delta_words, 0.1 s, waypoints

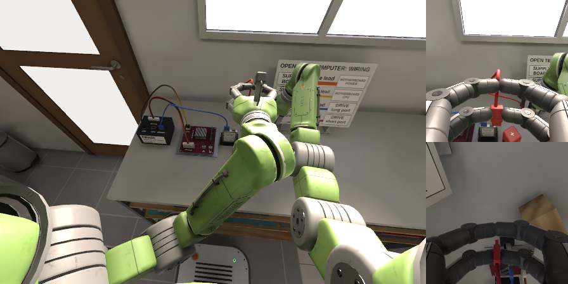R 244 592 534, -28 96 4, -15 -1 -99, 0, tips 18 -6 129, 18 4 129, -18 9 130, -18 -10 130. L 99 300 376, 9 26 96, 100 0 -10, 0, tips 19 8 132, 18 -5 132, -18 -13 130, -18 13 130. Base. Camera 1592, 0 81 58, 100 0 0

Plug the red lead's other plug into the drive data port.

R left 17 up 4 away 5 tipaway 1 cw 3t501517486i500475477m500472477r500528477 L left 22 down 17 away 1 tipaway 2t500479482i500529473m500528478r500471479 B500499500
